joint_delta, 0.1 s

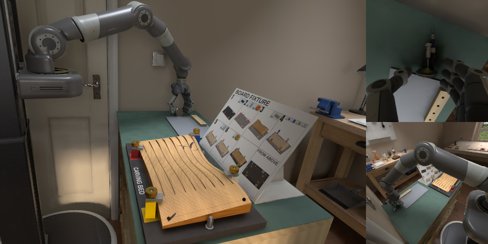R joints -4 62 15 68 -34 59 4, 737 157 39, 3 0 -100, 100 6 3, 73, tips 0 -49 176, 30 47 178, 0 47 178, -30 47 178. Torso joints 856. Base. Camera 71 -995 407, 49 81 -32, 87 -49 9

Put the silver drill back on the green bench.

R500493500502500505498501t500500500i500500500m500500500r500500500 B500500500
